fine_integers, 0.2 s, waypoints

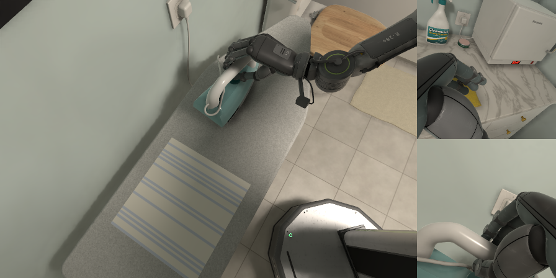R 385 -667 1020, 61 -30 -73, 50 -57 65, 20, tips 19 38 148, 24 77 149, 4 74 148, -14 72 144, -32 74 129. L 677 345 1103, 45 -68 -58, -80 -59 7, 114, tips 18 13 147, 25 -124 148, 5 -124 149, -15 -125 145, -33 -123 122. Camera 515 -291 1577, -3 -34 -94, -97 22 -4
38525,-66747,102015,22936,9894,6284,2009,1854,3762,14802,2438,7707,14887,424,7394,14841,-1435,7237,14442,-3218,7426,12945,67682,34468,110276,21957,-10617,10752,11420,1790,1258,14702,2510,-12407,14843,474,-12447,14911,-1495,-12530,14465,-3343,-12295,12239

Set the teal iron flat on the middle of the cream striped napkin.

39420,-65095,104978,22889,9911,6272,506,2091,6695,13664,2448,6333,14493,484,6867,14636,-1488,7109,14364,-3195,7387,12933,67643,34642,110226,21935,-10605,10777,11420,1790,1258,14702,2509,-12407,14843,474,-12447,14911,-1495,-12530,14465,-3343,-12295,12239
